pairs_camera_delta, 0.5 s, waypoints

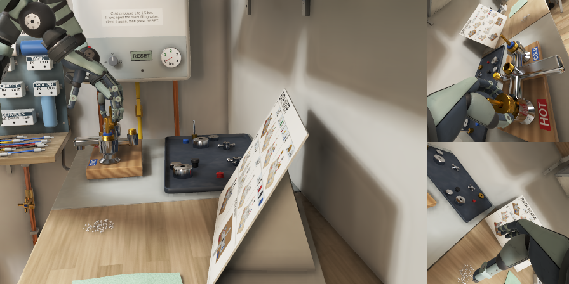R -253 -83 1034, 2 97 26, 99 -6 14, 81, tips 13 -10 103, 18 89 104, 3 90 105, -11 90 102. L -320 -77 1505, 2 96 27, -80 -15 59, 39, tips 12 -13 105, 20 -64 106, 5 -65 106, -8 -34 55. Base. Camera 433, -2 -97 -26

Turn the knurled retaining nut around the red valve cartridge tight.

R: position x=+1 y=+0 z=+1 | L: position x=+1 y=+1 z=+1 rotation rx=+1.2 ry=+49.1 rz=+14.0 grip=-17 thumb thumb_x=+1 thumb_y=-17 thumb_z=-3 index index_x=-1 index_y=+9 index_z=-1 middle middle_x=+0 middle_y=+9 middle_z=-2 ring ring_x=+0 ring_y=+0 ring_z=-3 | base forward=+0 left=+0 turn_left=+0.0
